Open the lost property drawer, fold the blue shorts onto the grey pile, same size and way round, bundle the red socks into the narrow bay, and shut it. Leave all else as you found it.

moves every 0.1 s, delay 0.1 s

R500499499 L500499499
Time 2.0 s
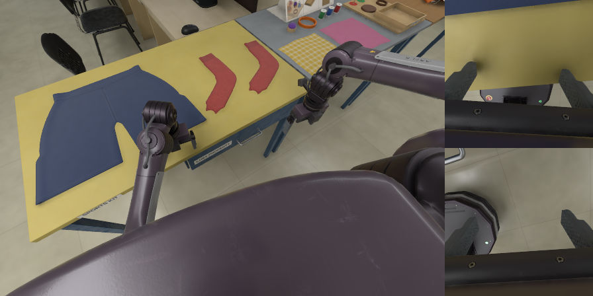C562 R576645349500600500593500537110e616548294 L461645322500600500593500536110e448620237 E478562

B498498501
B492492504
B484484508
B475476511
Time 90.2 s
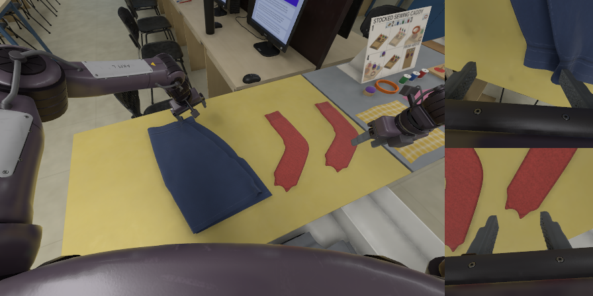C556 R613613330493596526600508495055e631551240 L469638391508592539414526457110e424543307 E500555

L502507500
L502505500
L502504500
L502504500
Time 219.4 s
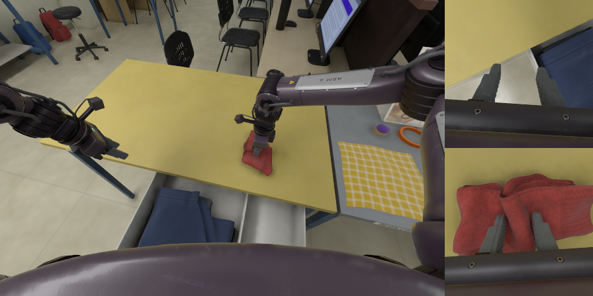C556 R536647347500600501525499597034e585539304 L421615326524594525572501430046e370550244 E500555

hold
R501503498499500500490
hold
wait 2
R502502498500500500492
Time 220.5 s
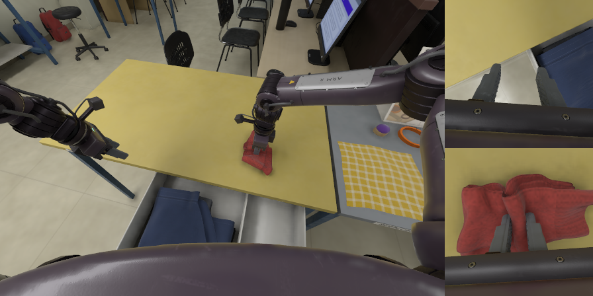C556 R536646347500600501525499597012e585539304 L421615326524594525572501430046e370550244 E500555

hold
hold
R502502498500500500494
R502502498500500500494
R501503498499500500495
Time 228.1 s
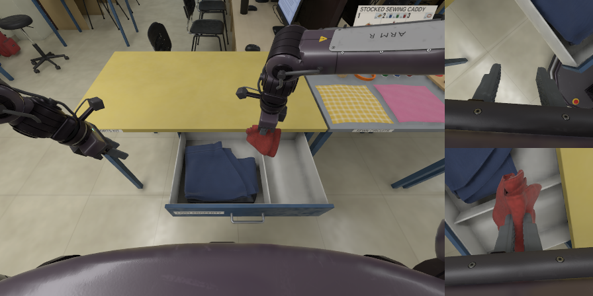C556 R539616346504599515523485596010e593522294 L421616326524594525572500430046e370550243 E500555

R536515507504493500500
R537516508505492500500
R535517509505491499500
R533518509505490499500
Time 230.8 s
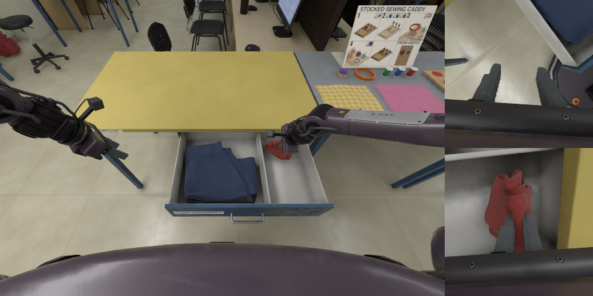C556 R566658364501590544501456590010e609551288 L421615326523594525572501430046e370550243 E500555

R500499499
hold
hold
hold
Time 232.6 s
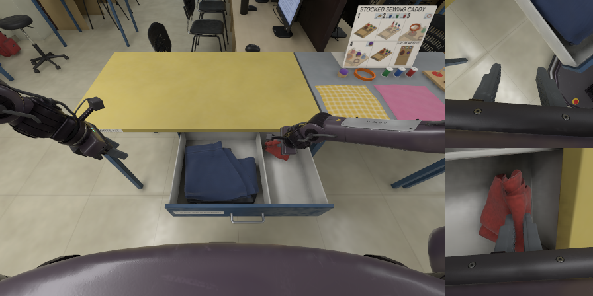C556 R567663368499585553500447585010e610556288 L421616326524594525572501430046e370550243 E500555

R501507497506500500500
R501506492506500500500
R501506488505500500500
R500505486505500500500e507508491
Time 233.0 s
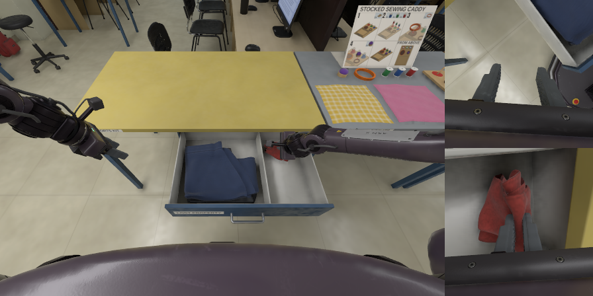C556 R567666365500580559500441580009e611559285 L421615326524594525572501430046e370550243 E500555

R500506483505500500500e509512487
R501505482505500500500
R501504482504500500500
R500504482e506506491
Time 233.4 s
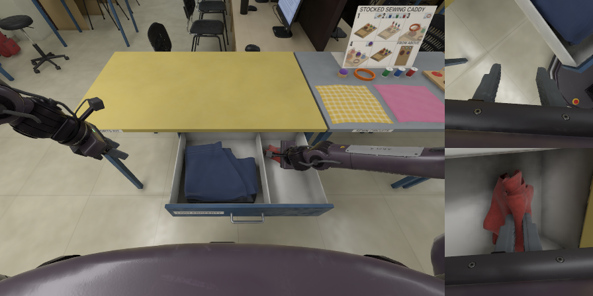C556 R567669358500577564500436577009e615563280 L421616326524594525572501430046e370550244 E500555

R500505483501500501500e507509488
R500505484502500501500
R501505484
R501506485
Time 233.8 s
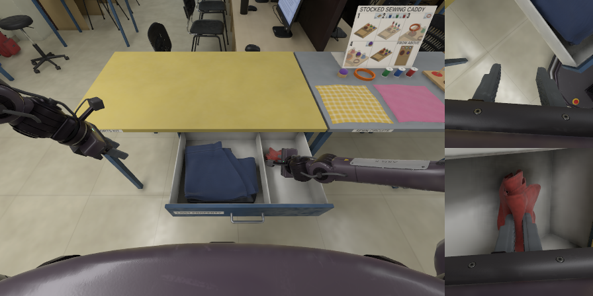C556 R567671351500576566500434576009e618565276 L421616326524594525572501430046e370550244 E500555

R500506487500500500500
R500507488499500500500
R500508488
R500508488499500500500e501508495
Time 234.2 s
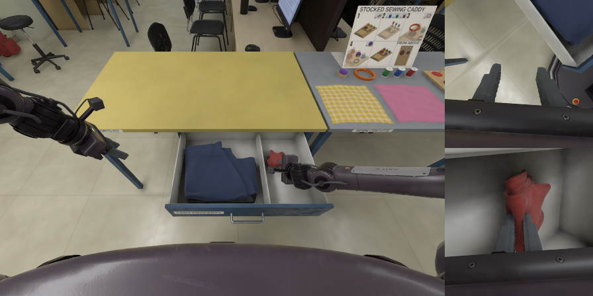C556 R567674345500576565500435576009e618567274 L421616326524594525572501430046e370550244 E500555

R500507489499500500500e502507494
R501506490499500500500e500506497
R500506492
R500503495 L500499499
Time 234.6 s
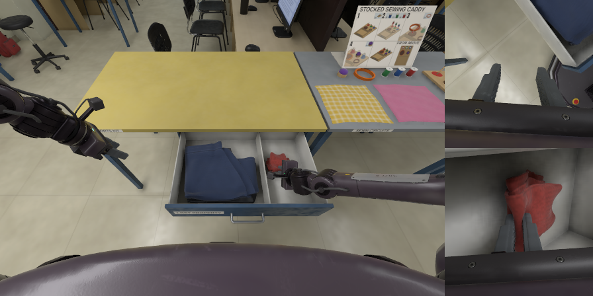C556 R567678342500577563500437577009e619569272 L421616326523594525572501430046e370550244 E500555

hold
hold
R500500500500500500500
hold
R500499499
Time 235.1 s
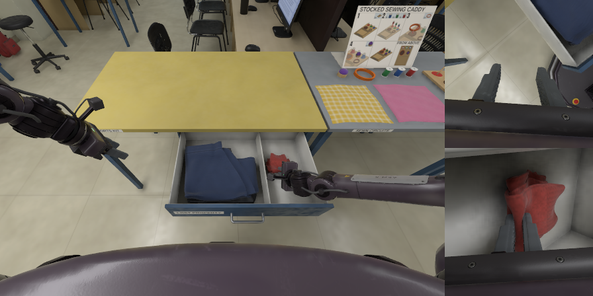C556 R567678341500578563500437578009e619569272 L421616326523594525572501430046e370550244 E500555

R500499499500500500515
R501498499
R500497499500500500530
R500496499
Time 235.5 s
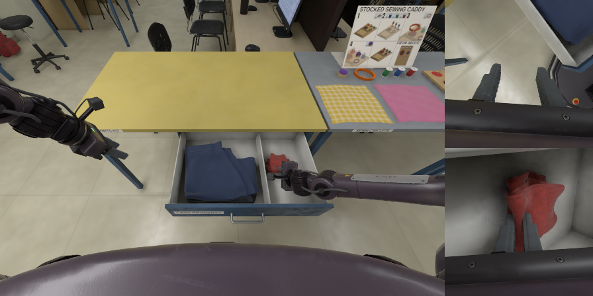C556 R567677341500578563500437578026e619569272 L421616326523594525572501430046e370550244 E500555

R500496499
hold
hold
R500498496
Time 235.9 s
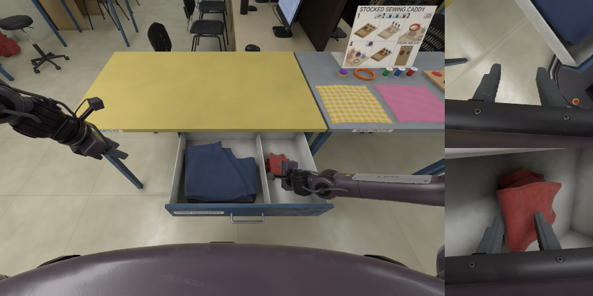C556 R567677341500578563500437578039e620569272 L421616326523594525572501430046e370550244 E500555

R500497493
R501496490
R501495489
R500493489
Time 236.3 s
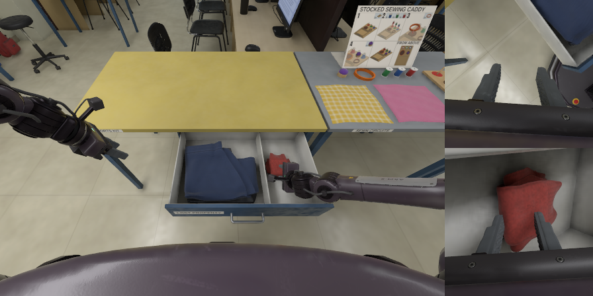C556 R567675337500578563500437578039e621568269 L421616326524594525572501430046e370550244 E500555

R500491489
R501487489499500500500
R501484490497500500500
R500480491495500500500
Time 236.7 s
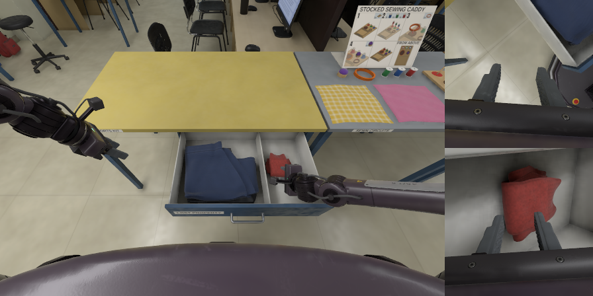C556 R567670333500579561500439579039e624565265 L421616326524594525572501430046e370550244 E500555

R500478492494500500500
R500476493494500500500
R500476494494500500500
R501477495495500499500
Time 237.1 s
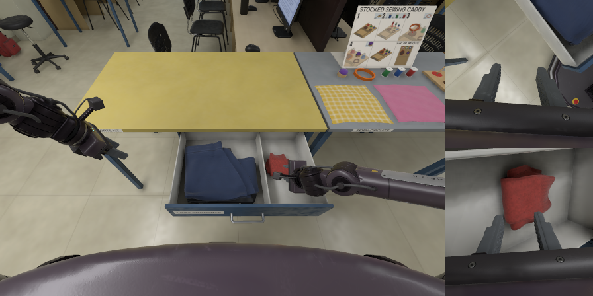C556 R566659330500584554500446584039e627560261 L421616326524594525572501430046e370550244 E500555

R501479495495500499500
R500487497
hold
hold
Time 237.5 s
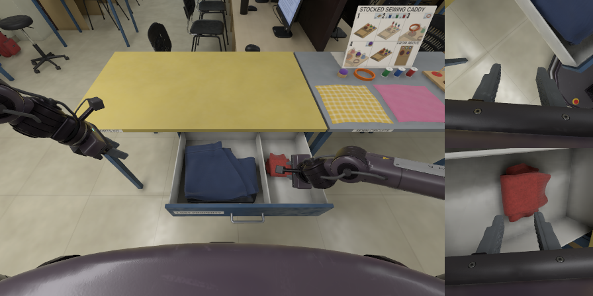C556 R567654329500587550500450587039e627558260 L421616326524594525572501430046e370550244 E500555

hold
hold
R503496494502501500494
R507492489504501500500
R509491487506500500500
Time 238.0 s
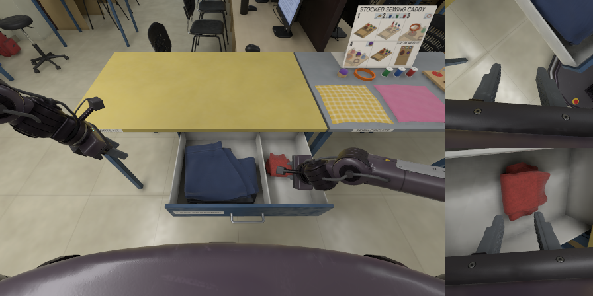C556 R568652327501585552501448585039e629557256 L421616326524594525572501430046e370550243 E500555

R509491487506500501500
R509491486506500501500
R509491484507500500500
R509492482507500500500
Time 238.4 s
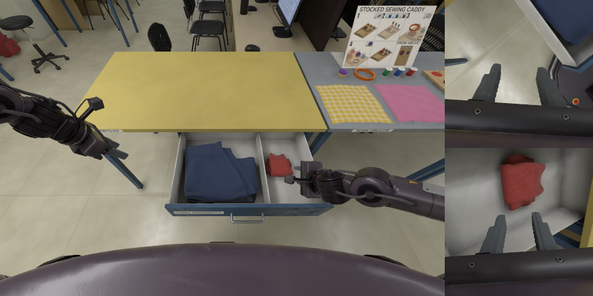C556 R572648321500580560501440580033e631555242 L421615326524594525572501430046e370550244 E500555

R510492481507500500500
R510493479507500500500
R509494477507500500500
R509495474507500500500
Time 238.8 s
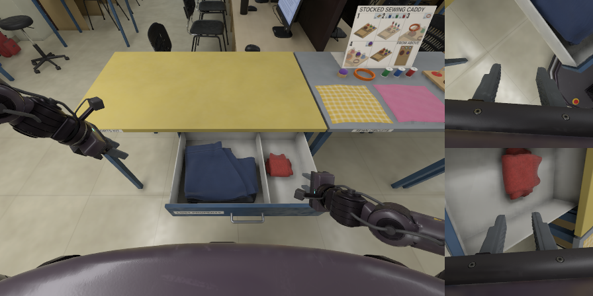C556 R576645312500574568501432574033e632551230 L421615326524594525572501430046e370550244 E500555

R509497472507500500500
R508499470507500500500e500492498
R506501468507500500500e501497509
R504504468506500500500e501507515
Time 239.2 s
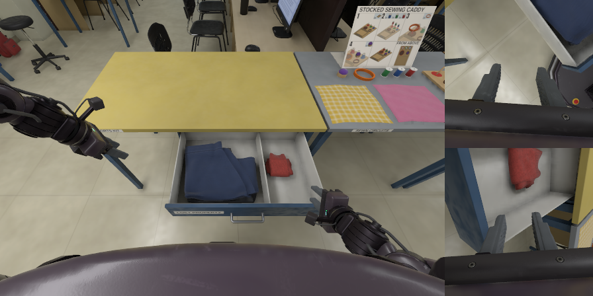C555 R579645298500567575501425567033e632547227 L421616326523594525572501430046e370550244 E500555

R501507469506500500500
R497510472507500500500
R493512474507501500500e498540520
R489511480506501500500e495542511
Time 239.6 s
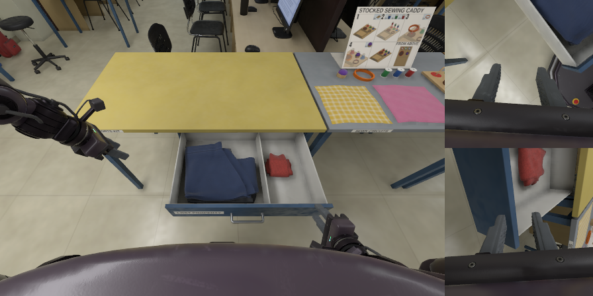C556 R578649287500560580500420560033e631558236 L421616326523594525572501430046e370550244 E500555

R486513483505501500500e492543504
R485513487504501500500e491538495
R484512491504500500500e491531485
R484512493504500500500e490527480
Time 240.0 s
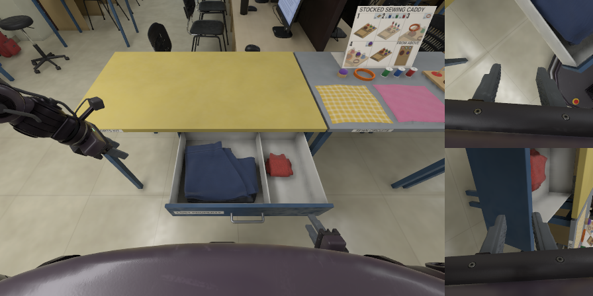C556 R571654281500554584501416554033e628574234 L421615326523594525572501430046e370550244 E500555

R483513493504500500500e488526478
R477516495505500500500e483532479
R472517497505500500500e478536479
R471516499505500500500e476533477
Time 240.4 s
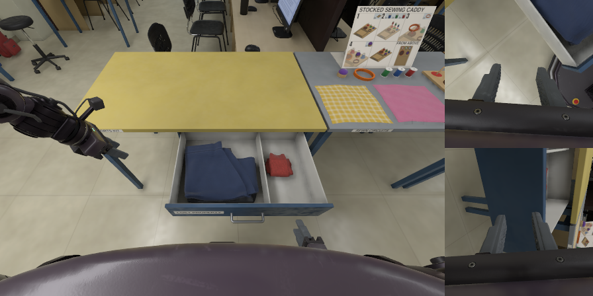C555 R561661279501547588501412547033e620589224 L421616326523594525572501430046e370550245 E500555

R471515499504500500500e475528476
R473513499503500500500e476522477
R475512500e477518478
R476510501501500500500e479515481
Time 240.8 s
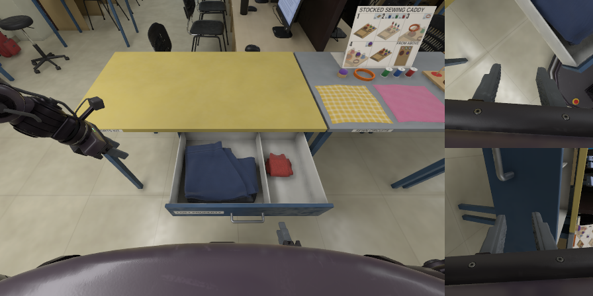C555 R549668280501543590501410543033e610599214 L421616326524594525572501430046e370550245 E500555

R477507501e479513484
R479506501501500500500e480511485
R480506501e481509485
R482505501e481507485
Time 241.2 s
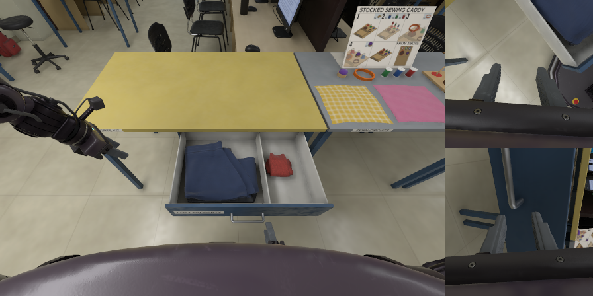C555 R539671281501542591500409542033e600605207 L421616326524594525572501430046e370550245 E500555

R483504500501500501500e482506486
R484503501e482505486
R487502501e485503488
R493501500e492501494
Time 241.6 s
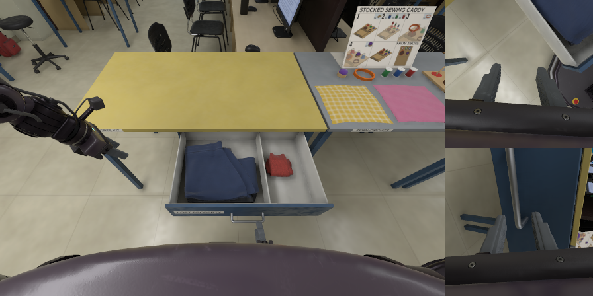C555 R532672281501541591501409541033e592607201 L421616326524594525572501430046e370550245 E500555

hold
hold
hold
hold
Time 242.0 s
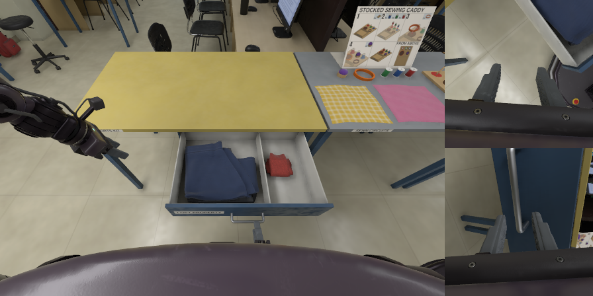C555 R532673281501541591501409541033e592607200 L421616326524594525572501430046e370550245 E500555

R501500499
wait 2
R501502502
R502504506
R501504509501499500500
R501505509
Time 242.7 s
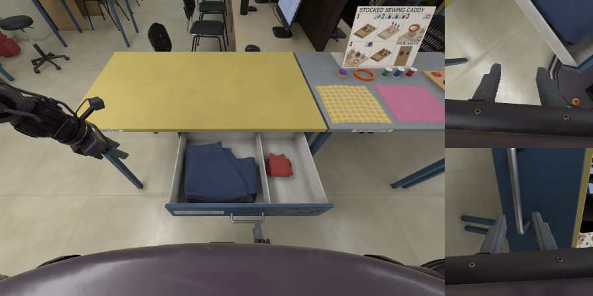C555 R532674283501541591501409541033e592608202 L421616326524594525572501430046e370550245 E500555

R501505510
R501505510500500499500
R501505508
R501504506
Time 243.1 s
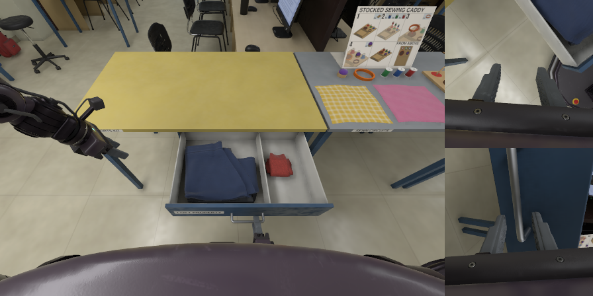C555 R532676288501540592500408540033e591610204 L421616326524594525572501430046e370550245 E500555

R501501504
R501500501
hold
R501500499500500500467
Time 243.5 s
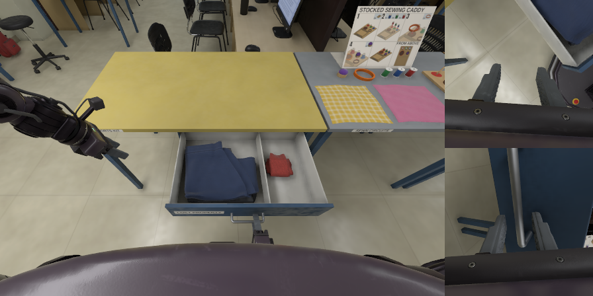C555 R532677289501540591500409540033e590610204 L421616326524594525572501430046e370550245 E500555

hold
hold
hold
hold
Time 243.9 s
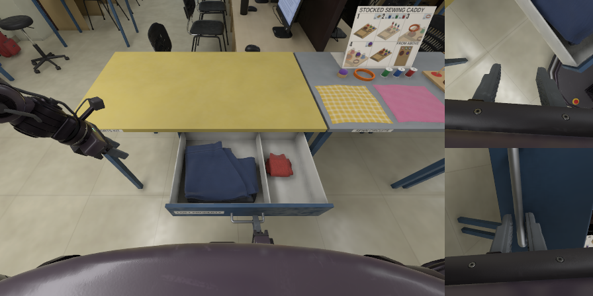C555 R532677290501540592500408540010e590610204 L421616326524594525572501430046e370550245 E500555

hold
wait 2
R501501502
R501501506
R501501511
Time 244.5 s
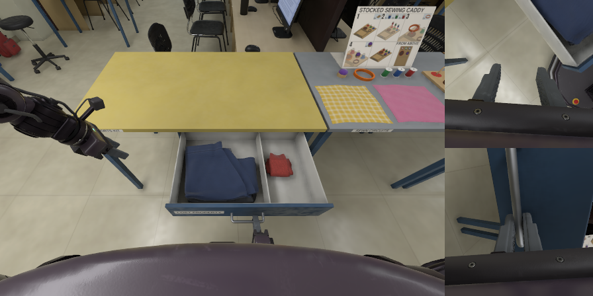C555 R532677290501540592500408540010e590610205 L421616327524594525572501430046e370551245 E500555

R501501514
R501501516
R501501516
R501501520
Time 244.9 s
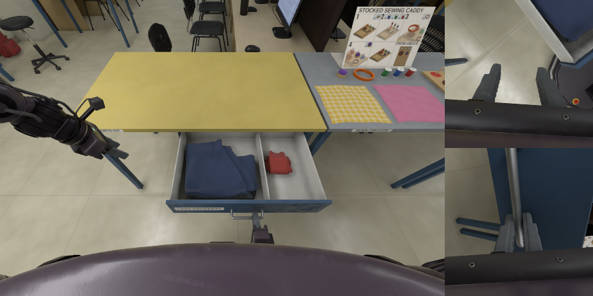C555 R532677294501540591500409540010e590611207 L421616327524594525572501430046e370551245 E500555

R501501524
R501501526
R501501526
R501501526
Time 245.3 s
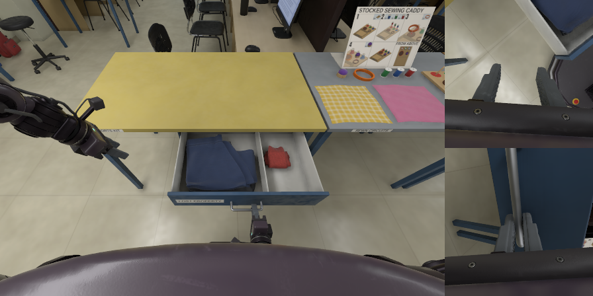C555 R532677303501541591500409541010e590613211 L421616327524594525572501430046e370551245 E500555

R501501526
R500501526
R500501525
R500501525
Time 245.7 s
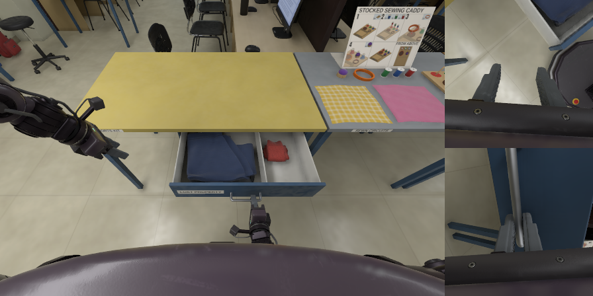C555 R532677312501541591500409541010e588615215 L421616327524594525572501430046e370551245 E500555

R500501526
R501500526
R501500525
R500500525
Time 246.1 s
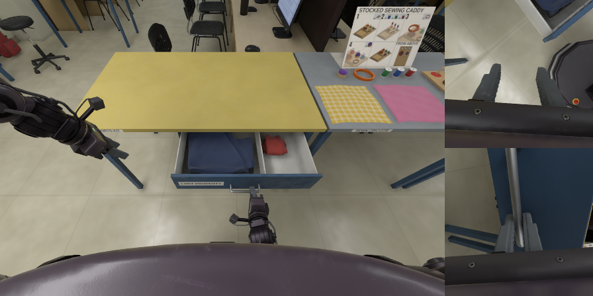C555 R533677322501541591500409541010e587617219 L421616327524594525572501430046e370551245 E500555

R500500526
R500500525
R500500525
R500500525
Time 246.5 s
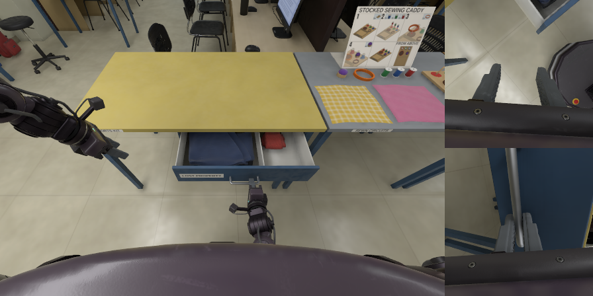C555 R532677331501541591500409541010e585619224 L421616327524594525572501430046e370551245 E500555

R500500525
R500500525
R500500525
R500500525
